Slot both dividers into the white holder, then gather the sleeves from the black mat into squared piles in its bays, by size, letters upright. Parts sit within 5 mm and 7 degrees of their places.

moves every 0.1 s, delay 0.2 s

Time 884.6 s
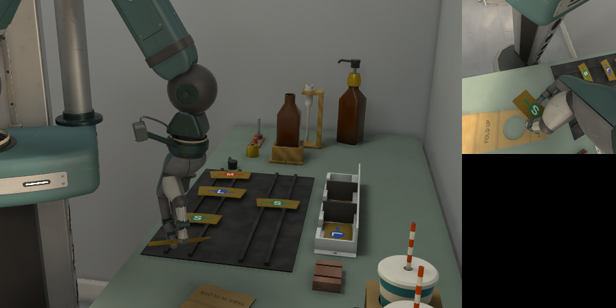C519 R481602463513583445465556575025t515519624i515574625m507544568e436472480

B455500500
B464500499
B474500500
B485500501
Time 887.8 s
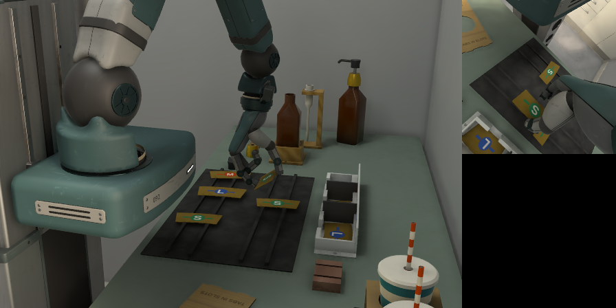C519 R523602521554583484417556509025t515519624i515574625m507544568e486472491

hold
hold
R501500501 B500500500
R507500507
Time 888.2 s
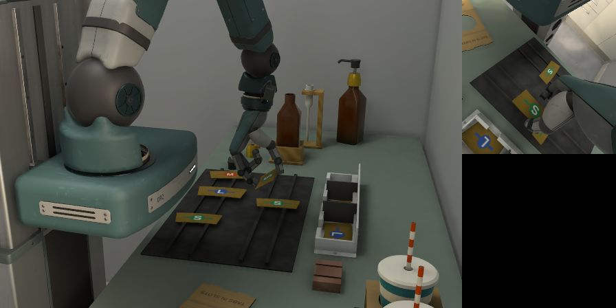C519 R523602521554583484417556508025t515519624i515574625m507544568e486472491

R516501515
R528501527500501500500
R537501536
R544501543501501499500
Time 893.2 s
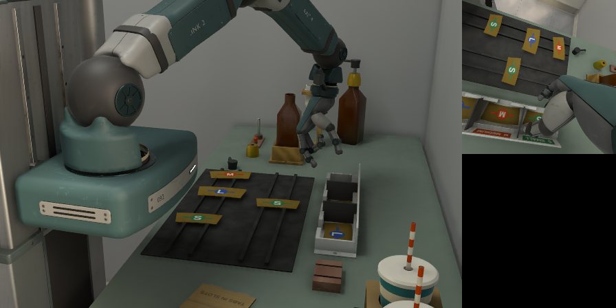C519 R555605556523576439449563558038t515511625i515583625m506543574e508506515

R476505490488549496500
R478504493487549495500
R479505495486549494500
R481505497486548493500
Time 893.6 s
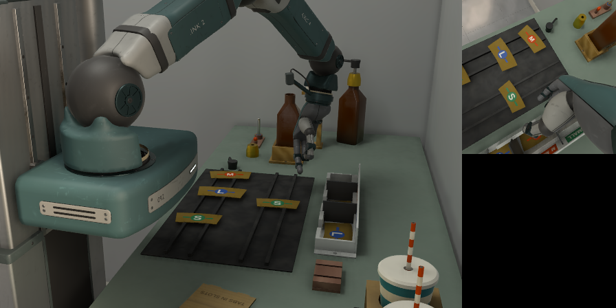C519 R544606552482564425494575566038t515511625i515583625m506543574e508506515

R483505498485547492500
R485504499484547491500
R486504499483547490500
R488503499483547489500
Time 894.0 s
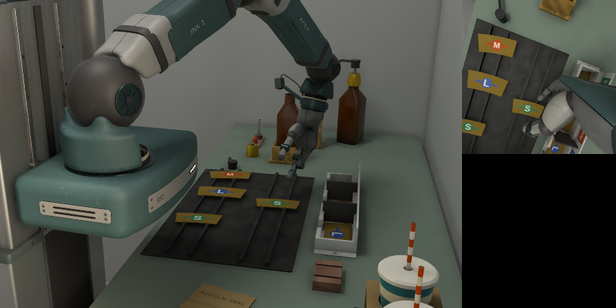C519 R535608552440553441541585534038t515511625i515583625m506543574e508506515

R491503499482546489500
R493503499481545488500
R494503498480545487500
R495502496480544486500
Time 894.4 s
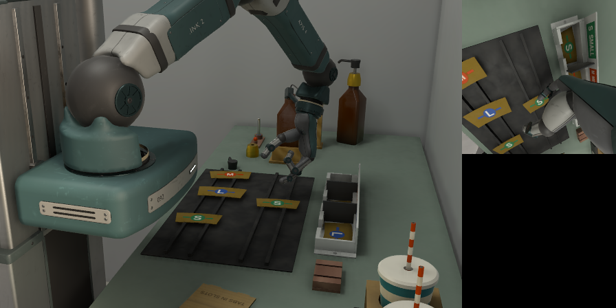C519 R529610553419555482558574467038t515511625i515583625m506543574e508505515

R497501494479543485500
R498501492478543485500
R499502491478542484500
R499502489477541483500
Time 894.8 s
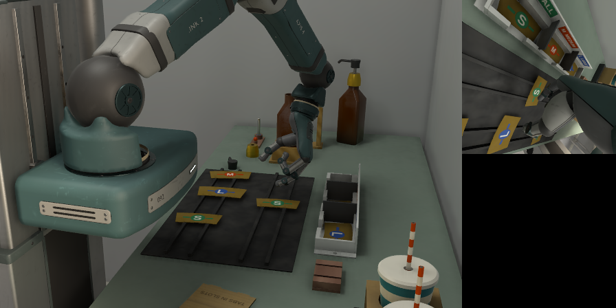C519 R529611551432572512532545416038t515511625i515583625m506543574e507504514

R499502487477540483500t500501500i500499500
R499505485477538483500t500505500i500495500m500500499
R499508485478535484500t500501500i500499500m500500501
R499514488483526487500t500504500i500496500m500500499
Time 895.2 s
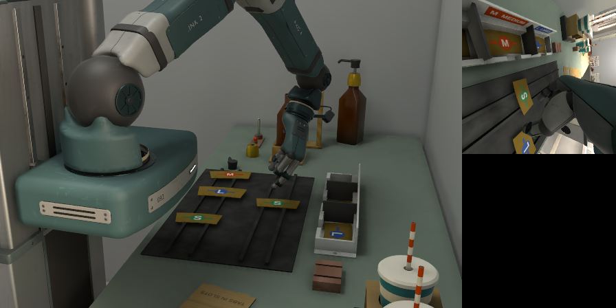C519 R530614545462591516484511402035t515513625i515581625m506543573e507503514

R499517492489516492500t500499500i500501500m500500501
R499512496495508496500
hold
R499501500
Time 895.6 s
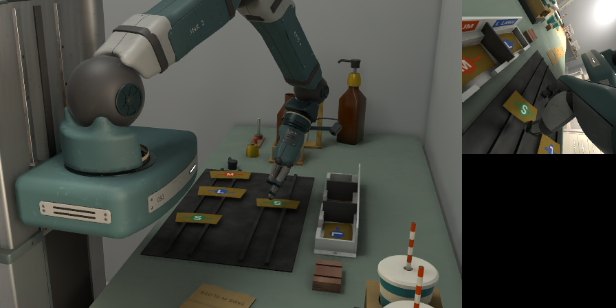C519 R530619542475596510464500407035t515513625i515581625m506543574e508507516

R499500500500500500500
hold
R500501500
R501506500
R502510499
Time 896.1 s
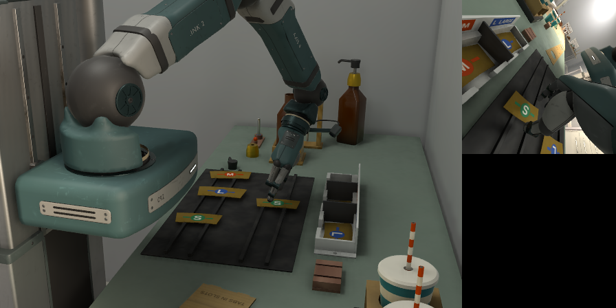C519 R530619542475596510464500407035t515513625i515581625m506543574e508507516

R501511499
R500510500
R500508500
R500505500
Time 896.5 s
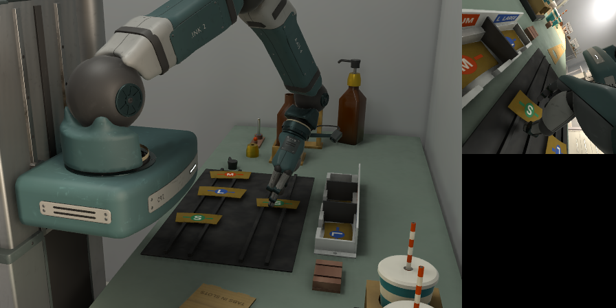C519 R530623542475596510463500407035t515513625i515581625m506543574e509510517

hold
R500501500
hold
hold
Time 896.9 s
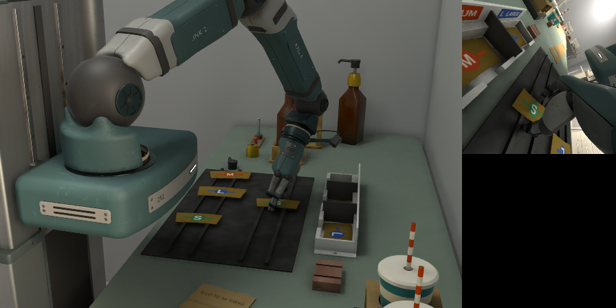C519 R530625542475596510464500407035t515513625i515581625m506543574e509511517

Rt500505500i500495500
hold
Ri500495500
Rt500504500i500495500
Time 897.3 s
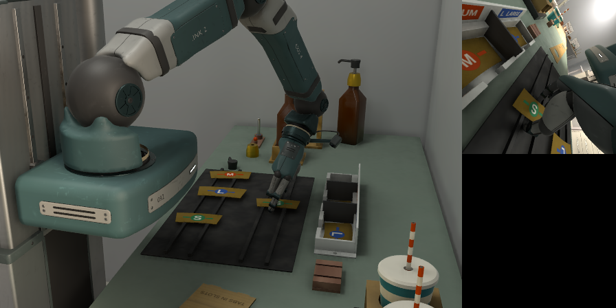C519 R531625542475596510464500407031t515515625i515578625m506543574e509511517

Rt500504500i500495500
Rt500504500i500495500
Rt501503499i501498499m500500499
Rt501504499i501498499m500500497
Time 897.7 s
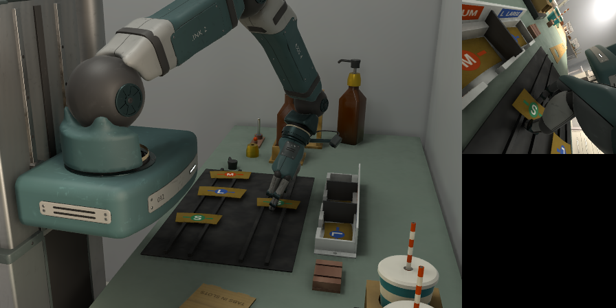C519 R531625542475596510463500407027t515517625i515574625m506543574e509511517

Rt501506499i501496499
Rt500505500i500495500m500500497
Rm500500497
hold
hold
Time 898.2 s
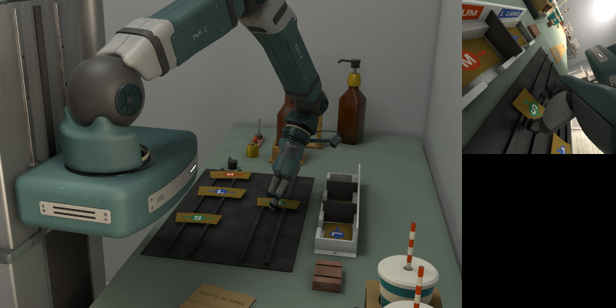C519 R531625542475596510463500407026t515519624i515574625m506544571e509511517

R500489500500499501500
R500477500501498501500
R500469504507491504500
R500467509514481508500
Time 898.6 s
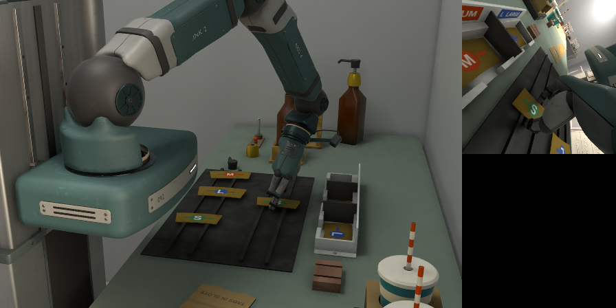C519 R531621542474596510465501406026t515518625i515574625m507544569e508508516

R500476513520470512500
R500488516524462515500
R500495515525458515500
R500497513525456513500
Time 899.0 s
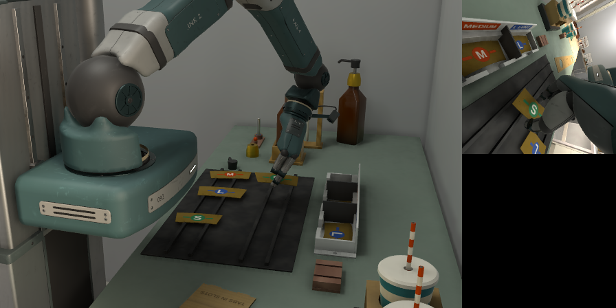C519 R530611547457588520496520402026t515518625i515574625m507544569e505500513

R500497510525455512500
R501497508523455510500
R502497506522454509500
R503497504521453508500
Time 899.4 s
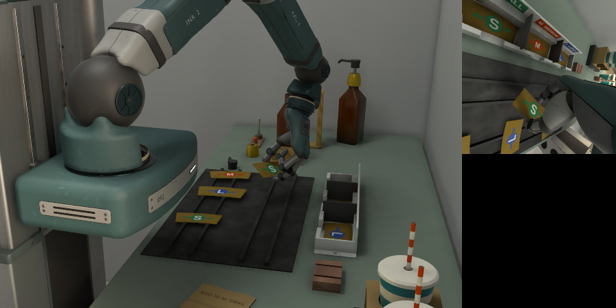C519 R529608552427568507550560438026t515518625i515574625m507544569e505498511

R505496502519452507500
R507496501518451505500
R509495500517451503500
R511495499516451502500
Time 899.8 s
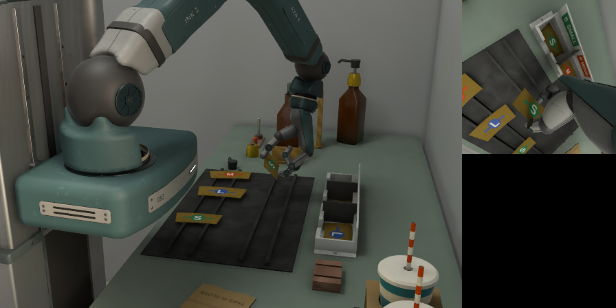C519 R530607553428563472565576502026t515518625i515574625m507544569e504496510

R513495499514450501500
R515495500513450499500
R518495501512449497500
R520495502510449496500
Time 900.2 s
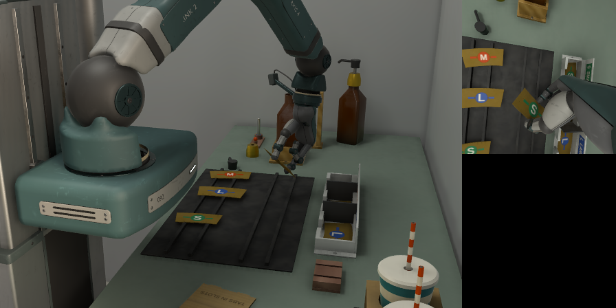C519 R537605551460572444540569560026t515518625i515574625m507544569e503494509

R521495504508449495500
R523495506507449493500
R524495508506449492500
R525496510505449490500
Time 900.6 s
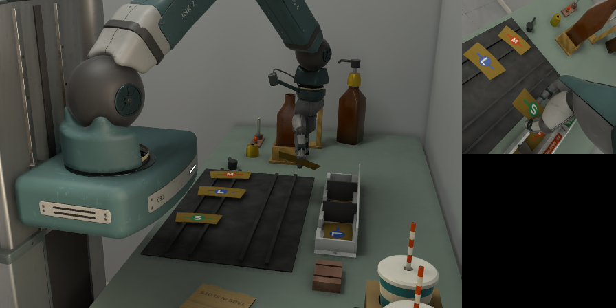C519 R547603553505580441495559580026t515518625i515574625m507544569e502491507

R525497513504449488500
R524499514502450487500
R523502516501452486500
R521508516500457487500
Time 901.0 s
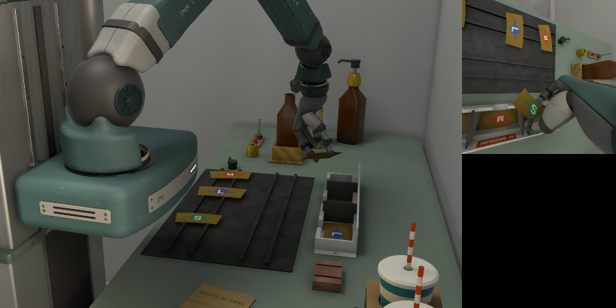C519 R561602560558577475444560557026t515518625i515574625m507544569e502490507

R513517511499470490500
R507522505500484494500
R503515502500493497500
Rt499504499m500500499
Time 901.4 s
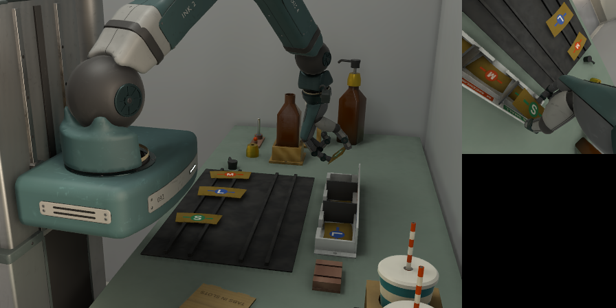C519 R568608566574568505434570528026t515518625i515574625m507544569e504494509

hold
hold
R499508499499501501500
R498517499499502502500
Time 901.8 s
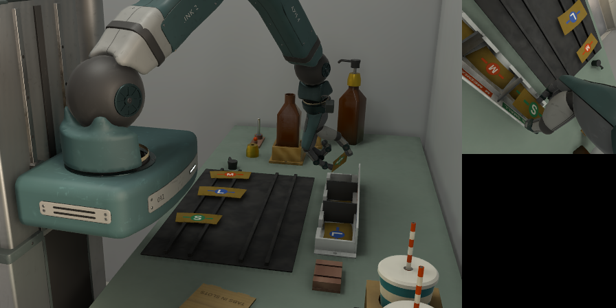C519 R568609566574567507434570526026t514518624i515574625m507544568e504495509

R499521500
R500520500
R499517499
R498513500t500503500i500497500
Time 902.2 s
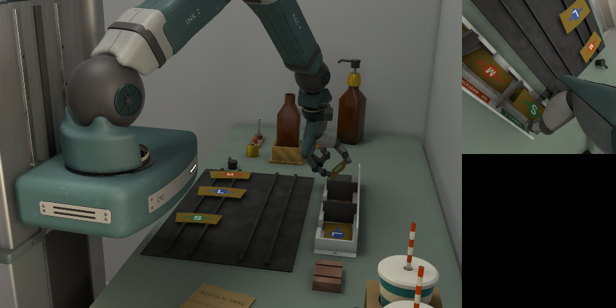C519 R568617566573568505433569527026t514518624i515574625m507544568e506500512

R499507500t500501500i500499500
Rt500499500i500501500
Rt500497500i500503500
Rt500495500i500505500
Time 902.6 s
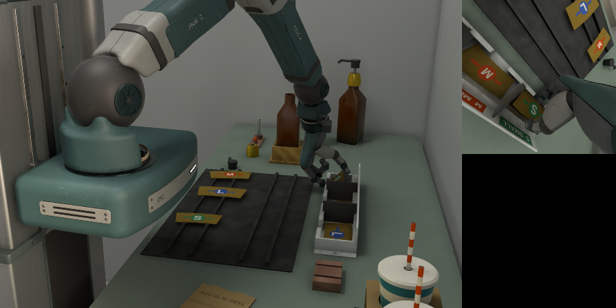C519 R568621566573568505433569527027t514518624i515575626m507544568e507502513

Ri500505500m500500503
Rt501497500m500500504
Rt501499500m500500505
Ri500503500
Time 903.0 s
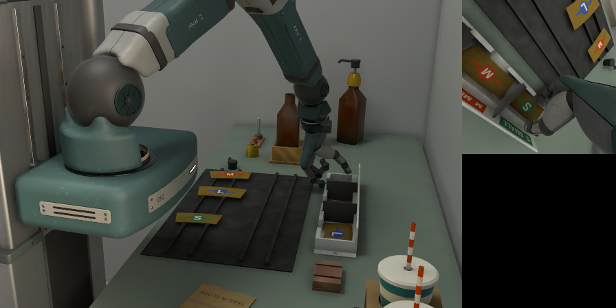C519 R568621566573568505433569527033t514513624i515578626m507543571e507502513

hold
Ri500504500
R499500500
Ri500504500m500500501
R498499501i500504500
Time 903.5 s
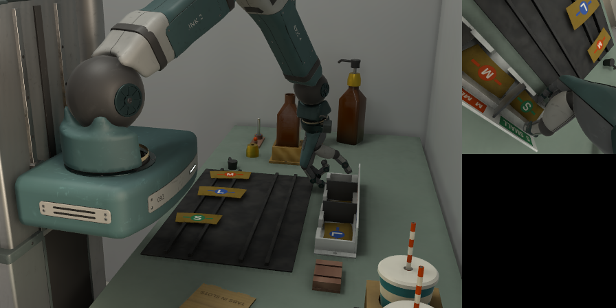C519 R567621566573568505433569527034t515513624i515579625m507543574e507502513

R498499501500499500500i500504500
Ri500504500
hold
hold
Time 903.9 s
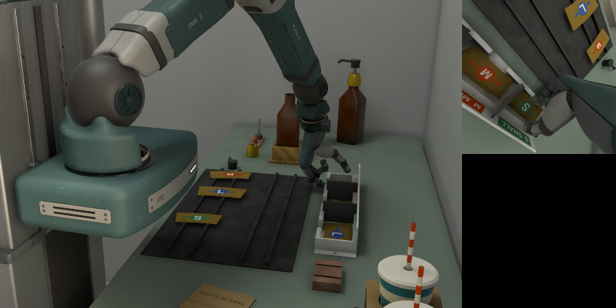C519 R567620566573568505433570526035t515513624i515581625m506543574e507501513

R498497500
R496492500
R496481500i500501500
R497472499500501501500i500498500
R490467494500512504500i500497500
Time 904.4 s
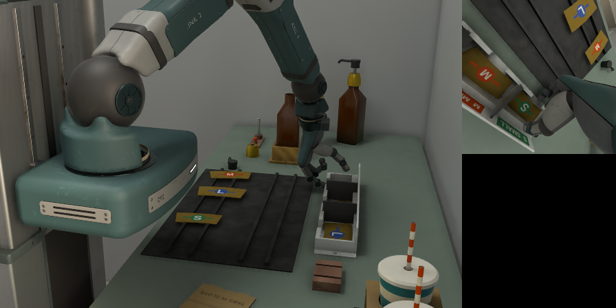C519 R566618566573568505433569526036t515513624i515583625m506543574e505498512

R480468488501525508500
R470479483500536511500
R463492480499544513500
R460500481498548513500
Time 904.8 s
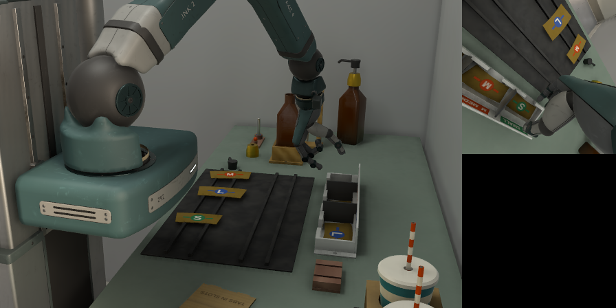C519 R559605562566574489436564544035t515513624i515581625m506543574e500489507

R459503482497550511500
R458504484496550510500
R458504486494550509500
R460504488493550507500
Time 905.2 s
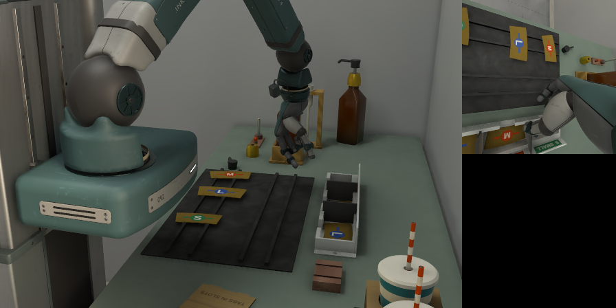C519 R538605552523582448477557579035t515513624i515581625m506543574e496486506

R462505489492550505500
R463505490491550504500
R465505491489550502500
R468505492488550500500
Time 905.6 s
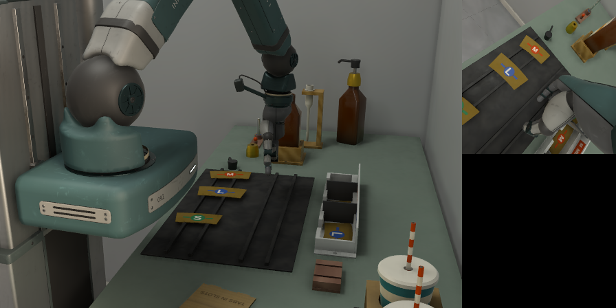C519 R519607546473575440529566569035t515513624i515581625m506543574e493485507

R471505493488549498500
R473504493487549497500
R475504492485548495500
R478504491484548493500
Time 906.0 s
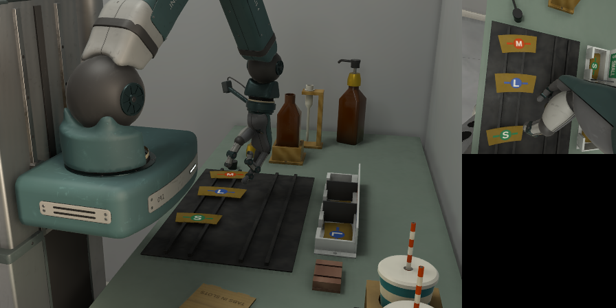C519 R504609544436567462565573520035t515513624i515581625m506543574e490484508

R481503489484547491500
R482503487483546490500
R484503486482546488500
R486502485481545486500
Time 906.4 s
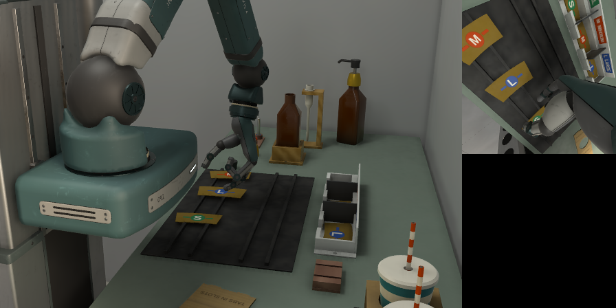C519 R495611541429570495564562455035t515513624i515581625m507543574e487483508

R486502482480544484500
R487502479480543482500
R489503477480542481500
R490505477480539480500
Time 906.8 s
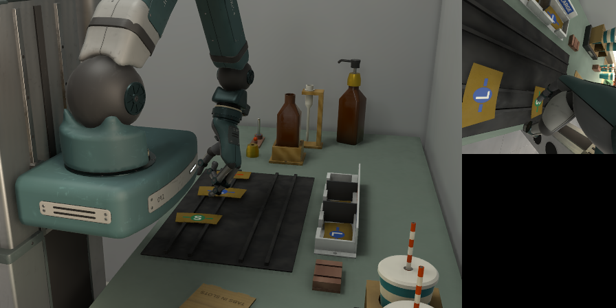C519 R490612535448584513534534412035t515513624i515581625m506543574e483482509

R491508478482534481500
R493513482486525485500
R496516488490517489500
R498511494495509494500
